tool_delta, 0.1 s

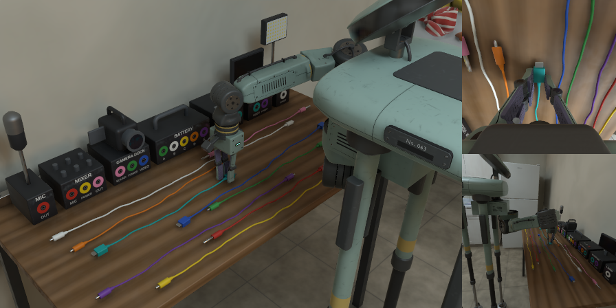R -10 881 1224, 0 100 0, 70 0 -71, 19. Base. Camera 905, 0 55 83, 100 0 0

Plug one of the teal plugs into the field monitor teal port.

R505499481500500493482 B500500500
